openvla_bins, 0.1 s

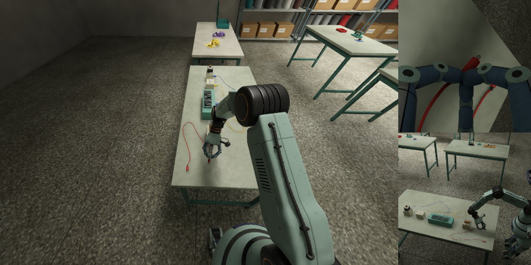R 59 142 742, -17 96 24, -95 -10 -29, 2, tips 0 -11 133, 5 3 131, -8 7 133. Base. Camera 735, 0 -62 -78

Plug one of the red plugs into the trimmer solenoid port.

135 123 130 130 138 141 0 128 128 128 128 128 128 128 128 128 128 128 128
